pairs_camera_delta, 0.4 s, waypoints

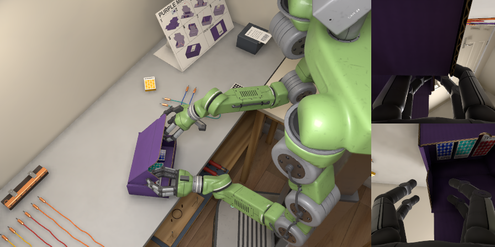R -78 13 1352, -70 33 64, -18 78 -60, 61, tips 19 -38 147, 18 38 146, -18 37 146, -18 -38 147. L -123 201 1272, -100 -8 0, -7 83 -55, 0, tips 18 7 146, 18 -6 146, -18 -8 146, -18 6 147. Base. Camera 2043, 0 -58 -81

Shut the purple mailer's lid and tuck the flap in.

R: position x=+22 y=-42 z=+1 rotation rx=+2.7 ry=+0.6 rz=-6.7 grip=+1 thumb thumb_x=+0 thumb_y=+0 thumb_z=+0 index index_x=+0 index_y=+0 index_z=+0 middle middle_x=+0 middle_y=-1 middle_z=+0 ring ring_x=+0 ring_y=+0 ring_z=+0 | L: position x=+0 y=+0 z=+1 rotation rx=-0.1 ry=-0.1 rz=+0.0 thumb thumb_x=+0 thumb_y=-15 thumb_z=-7 index index_x=+0 index_y=+20 index_z=-10 middle middle_x=+0 middle_y=+17 middle_z=-8 ring ring_x=+0 ring_y=-20 ring_z=-10 | base forward=+0 left=+0 turn_left=+0.0
